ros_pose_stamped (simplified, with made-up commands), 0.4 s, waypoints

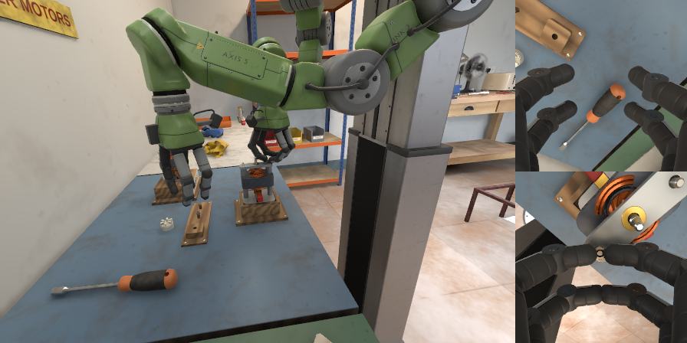R 218 -1 962, 0 0 -100, 75 -67 0, 4, tips 19 -10 130, 18 10 130, -18 6 128, -18 -6 128. L 411 174 981, 0 0 -100, -54 84 0, 45, tips 18 30 146, 18 -31 147, -18 -30 146, -18 30 147. Base. Camera 311 593 1174, -8 -93 -37, -99 11 -6
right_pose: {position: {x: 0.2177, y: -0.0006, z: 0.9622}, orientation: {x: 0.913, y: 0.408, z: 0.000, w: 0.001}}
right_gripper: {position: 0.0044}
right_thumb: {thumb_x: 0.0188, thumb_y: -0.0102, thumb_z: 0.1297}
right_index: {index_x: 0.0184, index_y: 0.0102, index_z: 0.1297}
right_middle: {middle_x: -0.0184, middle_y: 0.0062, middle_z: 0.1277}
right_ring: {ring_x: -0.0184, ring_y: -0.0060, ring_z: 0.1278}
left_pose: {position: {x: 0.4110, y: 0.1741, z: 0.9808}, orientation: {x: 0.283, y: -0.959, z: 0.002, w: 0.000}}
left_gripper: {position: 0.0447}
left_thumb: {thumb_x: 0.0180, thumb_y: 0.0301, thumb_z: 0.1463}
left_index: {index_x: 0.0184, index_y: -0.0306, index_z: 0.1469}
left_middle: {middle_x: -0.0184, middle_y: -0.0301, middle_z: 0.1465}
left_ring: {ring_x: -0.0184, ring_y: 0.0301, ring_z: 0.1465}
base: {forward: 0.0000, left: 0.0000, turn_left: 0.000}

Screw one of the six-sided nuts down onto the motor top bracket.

right_pose: {position: {x: 0.2115, y: 0.0147, z: 0.9620}, orientation: {x: 0.999, y: -0.052, z: -0.001, w: 0.002}}
right_gripper: {position: 0.0000}
right_thumb: {thumb_x: 0.0189, thumb_y: -0.0072, thumb_z: 0.1288}
right_index: {index_x: 0.0184, index_y: 0.0052, index_z: 0.1278}
right_middle: {middle_x: -0.0184, middle_y: 0.0052, middle_z: 0.1279}
right_ring: {ring_x: -0.0184, ring_y: -0.0050, ring_z: 0.1280}
left_pose: {position: {x: 0.4112, y: 0.1742, z: 0.9805}, orientation: {x: 0.287, y: -0.958, z: 0.000, w: 0.001}}
left_gripper: {position: 0.0445}
left_thumb: {thumb_x: 0.0180, thumb_y: 0.0293, thumb_z: 0.1467}
left_index: {index_x: 0.0184, index_y: -0.0299, index_z: 0.1468}
left_middle: {middle_x: -0.0184, middle_y: -0.0294, middle_z: 0.1468}
left_ring: {ring_x: -0.0184, ring_y: 0.0302, ring_z: 0.1465}
base: {forward: -0.0007, left: -0.0003, turn_left: 0.000}
